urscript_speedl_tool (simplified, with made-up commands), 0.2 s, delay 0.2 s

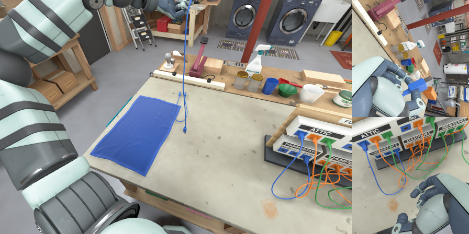R 503 332 84, -77 58 27, 64 72 28, 20, tips 14 17 90, 14 62 91, 5 37 63, -8 34 55. L 54 73 514, 98 -20 3, -12 -70 -70, 3, tips 15 -27 91, 15 -48 92, 5 -38 52, -9 -36 47. Base. Head 33 48. Camera 680, 0 74 67, 100 0 0

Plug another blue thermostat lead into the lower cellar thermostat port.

right: speedl(in_tool([0.000, 0.000, 0.000, 0.00, 0.00, 0.00]), a=5)
right: rq_move(191)
right: set_thumb([0.000, 0.000, 0.000])
right: set_index([0.000, 0.000, 0.000])
right: set_middle([0.000, 0.000, 0.000])
right: set_ring([0.000, 0.000, 0.000])
left: speedl(in_tool([-0.095, 0.078, 0.054, -0.10, -0.10, -0.03]), a=5)
left: rq_move(255)
left: set_thumb([0.000, 0.000, 0.000])
left: set_index([0.000, 0.000, 0.000])
left: set_middle([0.000, 0.000, 0.000])
left: set_ring([0.000, 0.000, 0.000])
set_base([0.000, 0.000, 0.00])
set_head([0.00, 0.00])
